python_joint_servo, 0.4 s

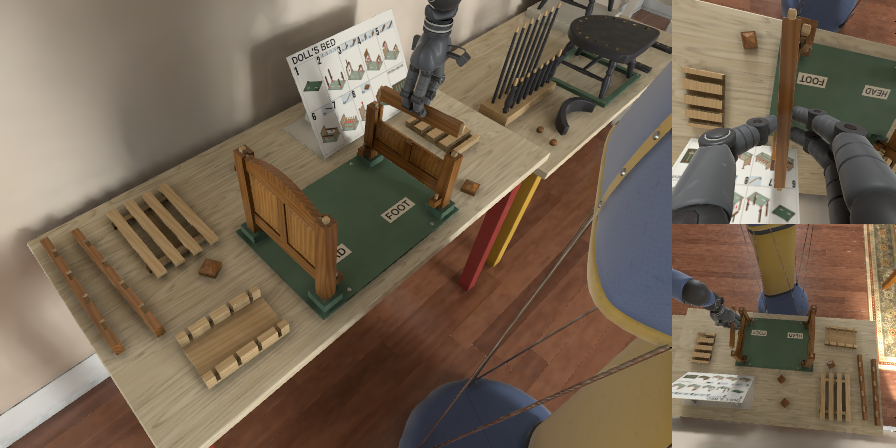R joints 88 71 -112 127 -69 -14 68, 513 -412 1028, 1 4 -100, 27 96 4, 12, tips 0 -18 176, 15 17 178, -15 16 178. Torso joints 948. Base. Camera 316 529 1694, 26 -59 -77, -91 -42 2
arm.servo_j([1.543, 1.244, -1.963, 2.214, -1.196, -0.239, 1.191])
arm.gripper.move(0.012)
arm.move_thumb(0.000, -0.018, 0.176)
arm.move_index(0.015, 0.017, 0.178)
arm.move_middle(-0.015, 0.016, 0.178)
torso.move(0.948)
base.move(0.000, 0.000, 0.000)

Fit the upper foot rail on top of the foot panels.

arm.servo_j([1.506, 1.212, -1.962, 2.194, -1.165, -0.270, 1.301])
arm.gripper.move(0.000)
arm.move_thumb(0.000, 0.004, 0.166)
arm.move_index(0.015, 0.000, 0.171)
arm.move_middle(-0.015, -0.001, 0.171)
base.move(0.000, 0.000, 0.001)
